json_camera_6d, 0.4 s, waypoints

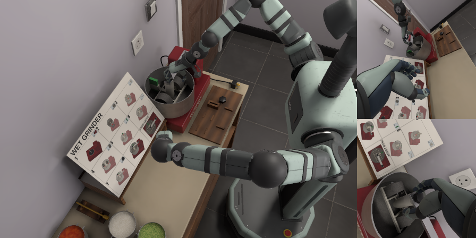R -10 -176 1345, 2 53 85, -100 -6 6, 53, tips 12 8 104, 20 70 105, 3 77 106, -8 34 55. L -36 104 1059, 3 55 84, 8 83 -55, 45, tips 12 -11 104, 18 -68 106, 3 -68 105, -10 -69 102. Base. Camera 2085, -4 -55 -83
{"right": {"position": [-0.010, -0.176, 1.345], "rotation": [-0.086, 0.847, -0.525, -0.996, -0.064, 0.061], "gripper": 0.053, "thumb": [0.012, 0.008, 0.104], "index": [0.020, 0.070, 0.105], "middle": [0.003, 0.077, 0.106], "ring": [-0.008, 0.034, 0.055]}, "left": {"position": [-0.036, 0.104, 1.059], "rotation": [0.996, -0.086, 0.023, 0.085, 0.833, -0.547], "gripper": 0.045, "thumb": [0.012, -0.011, 0.104], "index": [0.018, -0.068, 0.106], "middle": [0.003, -0.068, 0.105], "ring": [-0.010, -0.069, 0.102]}, "base": [0.000, 0.000, 0.000]}

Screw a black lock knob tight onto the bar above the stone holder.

{"right": {"position": [-0.032, -0.193, 1.353], "rotation": [0.511, 0.715, -0.478, -0.859, 0.441, -0.259], "gripper": 0.050, "thumb": [0.012, 0.007, 0.104], "index": [0.020, 0.070, 0.105], "middle": [0.005, 0.071, 0.105], "ring": [-0.008, 0.034, 0.056]}, "left": {"position": [-0.036, 0.103, 1.060], "rotation": [0.996, -0.090, 0.024, 0.088, 0.833, -0.547], "gripper": 0.046, "thumb": [0.013, -0.011, 0.104], "index": [0.018, -0.068, 0.105], "middle": [0.004, -0.068, 0.105], "ring": [-0.010, -0.069, 0.102]}, "base": [0.000, 0.000, 0.001]}
